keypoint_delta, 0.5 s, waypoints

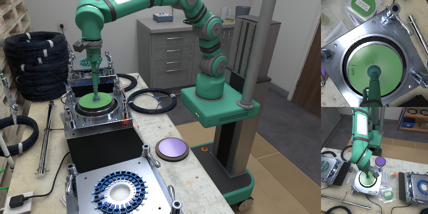R -245 438 761, -6 100 -5, -100 -6 4, 0. Camera 709, 1 52 85, 100 -1 0

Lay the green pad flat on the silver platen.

R501510500499500500499500500
